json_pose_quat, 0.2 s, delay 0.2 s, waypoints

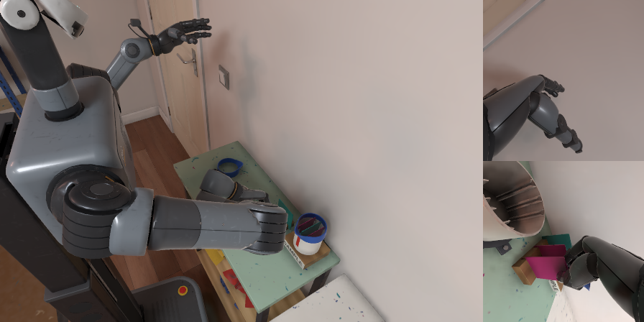R 473 -26 106, 22 -58 -79, 95 30 4, 0, tips 17 39 123, 24 55 124, 6 54 124, -13 40 64. L 403 404 568, 83 -55 9, -55 -83 -6, 96, tips 17 13 122, 29 -106 124, 6 -107 125, -18 -107 121. Camera 209 -550 951, 24 67 -70, 95 -32 1
{"right": {"position": [0.473, -0.026, 0.106], "rotation": [0.275, 0.565, 0.757, -0.178], "gripper": 0.000, "thumb": [0.017, 0.039, 0.123], "index": [0.024, 0.055, 0.124], "middle": [0.006, 0.054, 0.124], "ring": [-0.013, 0.040, 0.064]}, "left": {"position": [0.403, 0.404, 0.568], "rotation": [0.194, 0.640, -0.214, 0.712], "gripper": 0.096, "thumb": [0.017, 0.013, 0.122], "index": [0.029, -0.106, 0.124], "middle": [0.006, -0.107, 0.125], "ring": [-0.018, -0.107, 0.121]}}

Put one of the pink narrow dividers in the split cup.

{"right": {"position": [0.472, -0.026, 0.146], "rotation": [0.293, 0.477, 0.816, -0.146], "thumb": [0.018, 0.048, 0.120], "index": [0.024, 0.050, 0.123], "middle": [0.006, 0.051, 0.123], "ring": [-0.013, 0.040, 0.059]}, "left": {"position": [0.402, 0.403, 0.568]}}
